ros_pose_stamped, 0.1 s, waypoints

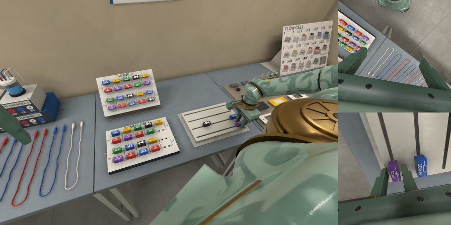R 185 -631 40, -4 -7 -100, 90 -43 0, 28. L 340 76 414, 0 0 -100, 0 100 0, 110. Base. Head -44 46. Camera 94 -56 597, 50 -48 -72, -69 -72 0
right_pose: {position: {x: 0.1855, y: -0.6305, z: 0.0398}, orientation: {x: 0.844, y: 0.535, z: -0.033, w: 0.018}}
right_gripper: {position: 0.0278}
left_pose: {position: {x: 0.3399, y: 0.0765, z: 0.4145}, orientation: {x: 0.000, y: -1.000, z: 0.000, w: 0.000}}
left_gripper: {position: 0.1100}
base: {forward: 0.0000, left: 0.0000, turn_left: 0.000}
head: {pan: -0.764, tilt: 0.803}

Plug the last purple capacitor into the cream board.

right_pose: {position: {x: 0.1856, y: -0.6307, z: 0.0398}, orientation: {x: 0.843, y: 0.537, z: -0.031, w: 0.018}}
right_gripper: {position: 0.0000}
left_pose: {position: {x: 0.3397, y: 0.0767, z: 0.4137}, orientation: {x: 0.000, y: -1.000, z: 0.000, w: 0.000}}
base: {forward: 0.0001, left: 0.0000, turn_left: 0.000}
head: {pan: -0.762, tilt: 0.802}
